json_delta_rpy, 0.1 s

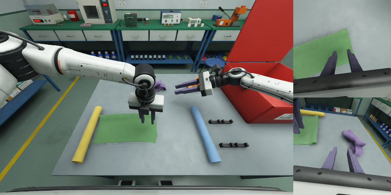R 563 -180 907, 25 81 -53, 96 -25 7, 36. L 384 -7 868, 0 -5 -100, -16 -99 5, 36. Base. Head 0 48. Camera 149 0 1299, 67 0 -74, 0 -100 0

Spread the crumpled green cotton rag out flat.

{"right": {"position": {"x": 12.0, "y": -1.4, "z": 0.4}, "rotation": {"roll": -0.2, "pitch": 0.5, "yaw": -0.5}}, "left": {"position": {"x": 0.3, "y": -4.0, "z": -2.7}, "rotation": {"roll": 0.6, "pitch": 0.1, "yaw": 1.6}}}
